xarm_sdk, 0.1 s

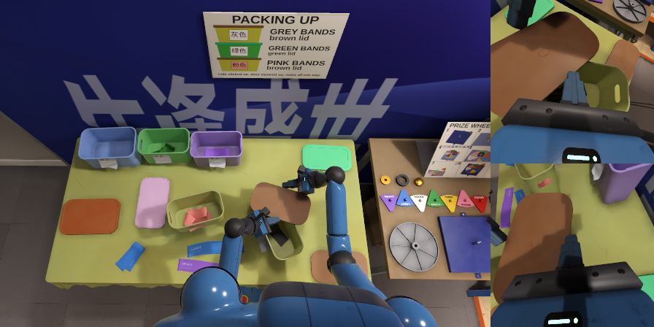R 550 34 941, -5 74 -68, 100 7 1, 0. L 397 62 939, 38 -66 -65, -87 -50 1, 0. Base. Camera 93 141 2247, 38 6 -93, 15 -99 0
right.set_servo_cartesian([550.5, 34.1, 941.5, 179.1, -47.5, 95.0])
right.set_gripper_position(0)
left.set_servo_cartesian([396.7, 62.2, 938.8, 179.2, -49.4, -59.4])
left.set_gripper_position(0)
base.move(0.0, 0.0, 0.0)

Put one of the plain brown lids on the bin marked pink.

right.set_servo_cartesian([546.1, 34.2, 941.1, 180.0, -47.6, 94.8])
right.set_gripper_position(4)
left.set_servo_cartesian([399.0, 61.6, 940.6, 180.1, -49.8, -59.7])
base.move(0.2, 0.5, 1.0)
